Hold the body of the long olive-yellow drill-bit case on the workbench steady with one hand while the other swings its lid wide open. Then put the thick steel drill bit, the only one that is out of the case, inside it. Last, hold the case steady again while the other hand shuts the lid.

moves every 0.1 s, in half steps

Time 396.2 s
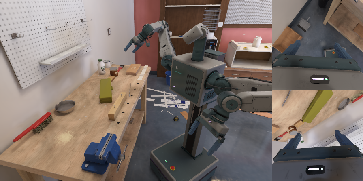C530 R485592560433573510449464422110e561559636 L564639368459590487467498594110e675581362

R502498501 L502498501
R502496501 L502496501
R502490501e500492500 L502488501e500490500
R502478501e497482501 L502478501e500478500
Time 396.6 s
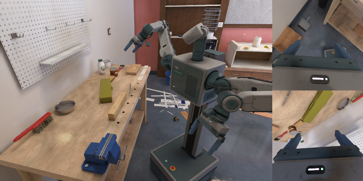C530 R485591560433573510449464422110e562559636 L564639368459590487467498594110e675580362

R501466503e496470503 L502464501e500468500
R501456503e499458502 L501454503e500456500
R503446504e505448498 L501444503e501444503
R504434502e515436492 L501434503e501430507
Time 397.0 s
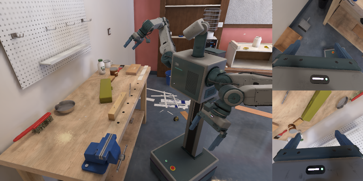C530 R485584560433573510449464422110e562552636 L564631368459590487467498594110e675574362

R504434502e514436494 L502434501e499430506
R502438501e506440496 L502438501e500438504
R502444501e500446500 L502444501e500446500
R499446502e497446501 L499444502e500448500
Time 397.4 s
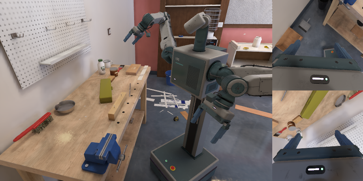C530 R485573560433573510449464422110e564542635 L564621368459590487467498594110e675563363

R499444502e500446500 L499444502e500446500
R501446503e497448501 L501446503e500448500
R504444502e502446501 L502444501e500446500
R504446502e499448502 L502446501e501450498
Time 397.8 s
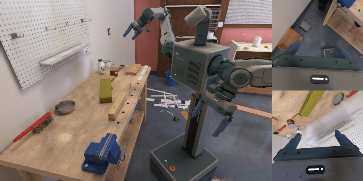C530 R485564560433573510449464422110e564533635 L564612368459590487467498594110e675554363

R502444501e501444498 L502442501e500446500
R502446501e497448501 L502444501e500448500
R502444501e500446500 L502442501e500446500
R501442503e500446500 L501442503e500444500
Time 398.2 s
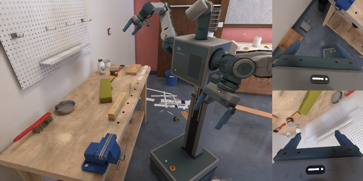C530 R485555560433573510449464422110e564524635 L564603368459590487467498594110e675545363

R501444503e499446502 L501444503e500448500
R501444503e500446500 L501444503e500446500
R502446501e500448500 L502446501e500448500
R502446501e500448500 L502446501e500448500
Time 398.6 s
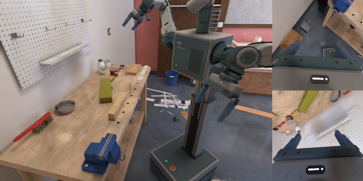C530 R485546560433573510449464422110e564515635 L564594368459590487467498594110e675536363

R502448501e497450501 L502448501e501450498
R502446501e497448501 L502446501e501450498
R502446501e497448501 L501444503e500448500
R503444504e500446500 L501442503e500444500
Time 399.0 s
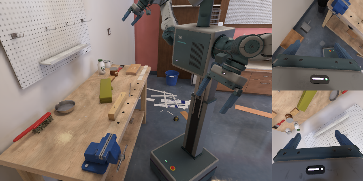C530 R485538560433573510449464422110e563506635 L564585368459590487467498594110e675527363

R503444504e500446500 L501444503e500446500
R503448504e494452504 L502448501e499452497
R502456501e483460507 L502456501e500466491
R502468501e485472508 L502468501e499478493
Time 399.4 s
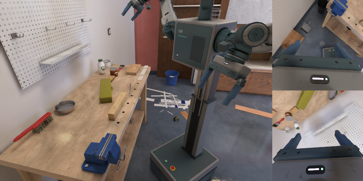C530 R485530560433573510449464422110e563498635 L564577368458590487467498594110e675519362

Re491482505
L501492503
hold
hold
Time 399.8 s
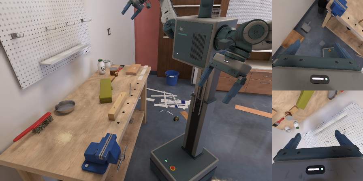C530 R485528560433573510449464422110e561496636 L564576368459590487467498594110e675517362

hold
hold
R501502498499496497500
R500508491499492493500 L502496501
R500516482498486486500
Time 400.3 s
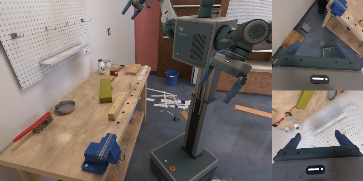C530 R485529560433574509450464421110e560496636 L564576368459590487467498594110e675517362

R500524473496482480500
R500532464495476475500
R501538453492470471500
R502544445488462465500
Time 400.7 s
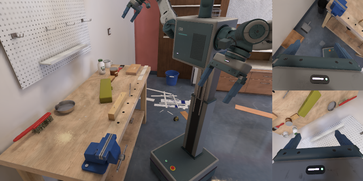C530 R485534554443582499456469416110e554497636 L564576368459590487467498594110e675517362

R506546438484458461500
R510548431479452456500
R513546424475448456500
R517542417467444455500
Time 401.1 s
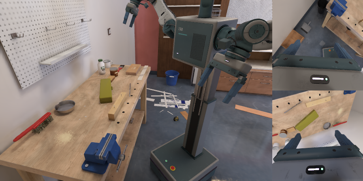C530 R486542543467592478471469409110e542501636 L564576368459590487467498594110e675517362

R519536411460444455500
R520528410452444454500
R516518410442446456500
R508508412432450457500
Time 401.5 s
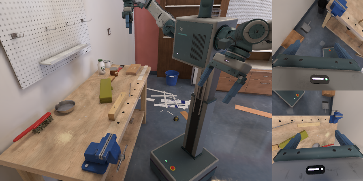C530 R489548528503587450490451414110e527509635 L564576368459590487467498594110e675517362

R493498419422458459500
R476490428416468463500
R452488438410480465500
R426490450405496466500e448626492
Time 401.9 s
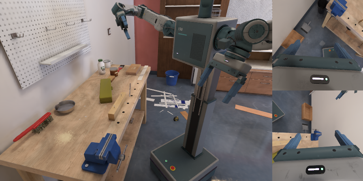C530 R485548514534551421491418443110e514528635 L563576368459590487467498594110e675517362

R393500467404518468500e457644497
R360518486408540465500e474662498 Le500500500
R325546511419562460500e495666497
R298582538434580448500
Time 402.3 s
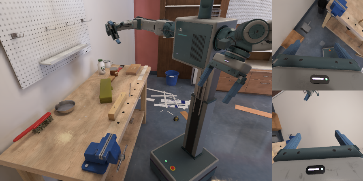C530 R464550510524497403468405495110e508553634 L563576368459590487467498594110e676517362

R280624561453592428500
R283660578469594404500
R301680587475588387500
R330690590474580376500
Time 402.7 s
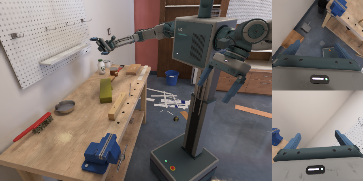C530 R428573522465477409437434540110e514579633 L563576368459590487467498594110e676517362

R363694588469572373500
R391692585463568372500
R419688583455568375500
R442678576449568379500
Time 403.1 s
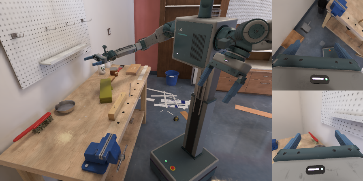C530 R407606536425504434434496575110e520597628 L563576368459590487467498594110e675517362

R464662573443572385500
R481642564441572393500
R498622559443574403500
R507600553445576413500
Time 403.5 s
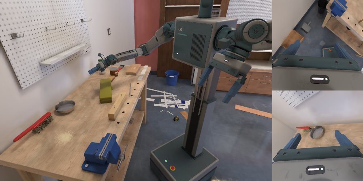C530 R402632547417539461484552584110e522608622 L563576368459590487467498594110e675517362

R515584552450578420500
R520570550456580427500
R525560548464578433500
R530548548472574439500
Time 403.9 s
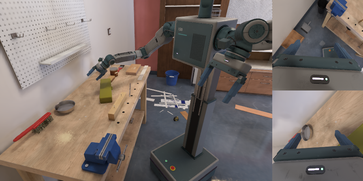C530 R405645555427566482545566560110e519613616 L564576368459590487467498594110e675517362

R535538546483568445500
R540530545492558449500
R544522542499548453500
R544514537504538455500
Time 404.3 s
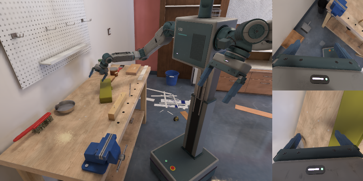C530 R410652563447585499580550532110e515614612 L563576368459590487467498594110e675517362

R544508533508530457500
R543504530509522460500
R543498526510516462500
R539494524509512464500
